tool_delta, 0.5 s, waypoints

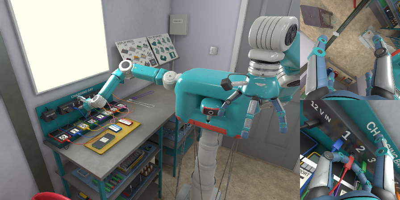R -492 584 1160, -75 42 51, 56 1 83, 11, tips 0 -12 111, 76 0 122, 0 12 112, -76 0 122. L 257 254 410, -1 100 0, -83 -1 56, 126, tips 0 73 123, 73 0 123, 0 -73 123, -73 0 123. Base. Camera 741, -1 42 91, 100 2 0

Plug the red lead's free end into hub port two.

R507501510500500500489t500514489i500500500m500479483r500500500 L500500500m500500500 B500500500
